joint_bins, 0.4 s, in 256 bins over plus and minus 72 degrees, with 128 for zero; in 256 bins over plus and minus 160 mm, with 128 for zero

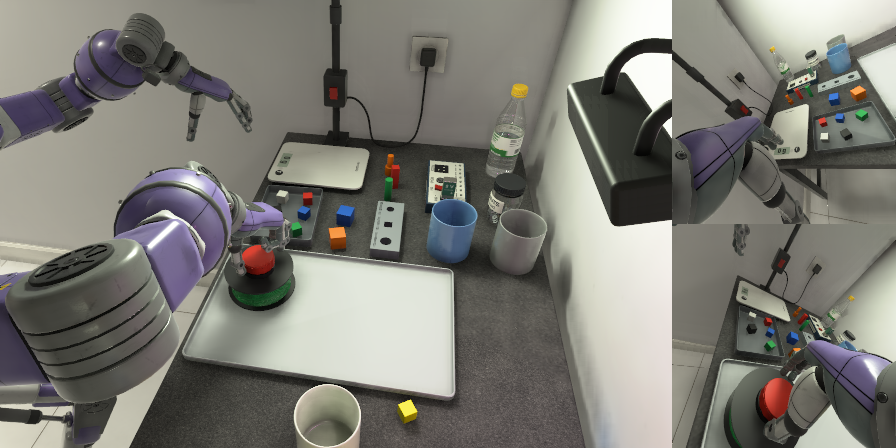R joints 149 32 -116 117 -116 50 -111, 527 -15 77, 1 -1 -100, 88 48 0, 67, tips 15 5 124, 24 88 126, 7 87 125, -10 40 66. L joints 84 61 -22 119 61 -95 36, 527 298 151, 0 0 -100, -100 0 0, 96, tips 15 12 123, 21 -106 124, 4 -106 125, -13 -107 122. Torso joints 257. Base. Camera 444 -609 649, 27 71 -65, 94 -35 0

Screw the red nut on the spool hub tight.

128 129 128 128 128 127 126 168 128 130 128 128 126 128 128 126 128 128 128 128 128 128 128 128 128 128 128 255 128 128 128 128 128 128 128 128 128 128 128 128 128 128 128 128
